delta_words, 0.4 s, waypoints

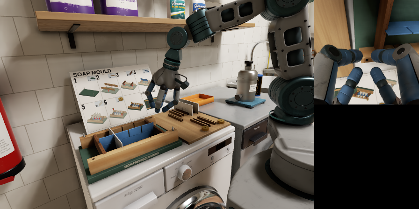R -6 207 624, -32 94 13, -92 -34 19, 26, tips 0 -23 158, 24 0 157, 0 23 157, -23 0 158. Base. Camera 327, -2 30 95, 100 7 0

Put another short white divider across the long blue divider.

R right 102 away 121 tipaway 3 tipright 3 close 1t500500500i500500500m500500501r500500500 B500500500
